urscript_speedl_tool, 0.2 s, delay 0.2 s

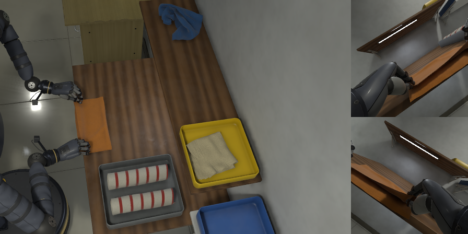R -220 1540 796, 56 74 38, 68 -67 30, 0, tips 14 47 121, 21 55 125, 4 55 125, -13 51 121, -27 52 109. L -278 1542 1042, 67 74 -8, -74 67 -3, 0, tips 11 -45 124, 22 -50 125, 5 -52 127, -12 -47 121, -27 -49 110. Base. Camera 2424, 10 84 54, 99 -12 0

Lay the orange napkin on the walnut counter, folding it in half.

speedl(in_tool([0.004, -0.007, 0.001, 0.00, 0.00, 0.00]), a=5) # right
rq_move(255) # right
set_thumb([0.000, 0.000, 0.000]) # right
set_index([0.000, 0.000, 0.000]) # right
set_middle([0.000, 0.000, 0.000]) # right
set_ring([0.000, 0.000, 0.000]) # right
set_little([0.000, 0.000, 0.000]) # right
speedl(in_tool([0.003, 0.012, -0.004, 0.00, -0.03, -0.03]), a=5) # left
rq_move(255) # left
set_thumb([0.000, 0.000, 0.000]) # left
set_index([0.000, 0.000, 0.000]) # left
set_middle([0.000, 0.000, 0.000]) # left
set_ring([0.000, 0.000, 0.000]) # left
set_little([0.000, 0.000, 0.000]) # left
set_base([0.000, 0.000, 0.00])
